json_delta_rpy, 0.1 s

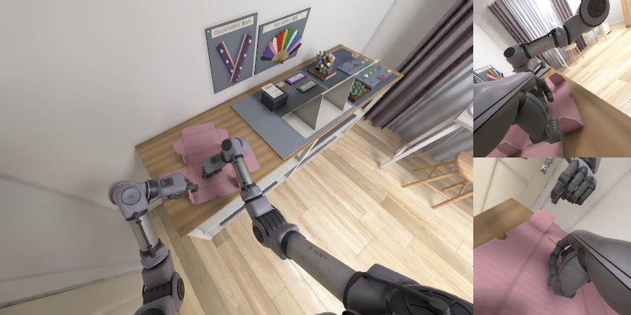R 543 7 781, 1 25 -97, -2 97 25, 0, tips 14 41 105, 21 51 107, 5 44 68, -12 41 60, -27 39 54. L 461 103 867, 0 -25 -97, -14 96 -24, 16, tips 16 -24 108, 23 -68 109, 5 -43 73, -11 -40 66, -27 -37 59. Base. Camera 223 -21 1490, 47 -15 -87, -32 -95 0

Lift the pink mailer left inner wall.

{"left": {"position": {"x": -0.5, "y": 0.4, "z": -0.7}, "grip": 0.12, "thumb": {"thumb_x": 0.0, "thumb_y": -2.2, "thumb_z": -0.6}, "index": {"index_x": -0.5, "index_y": 2.4, "index_z": -1.0}, "ring": {"ring_x": 0.0, "ring_y": -1.0, "ring_z": -0.5}}}
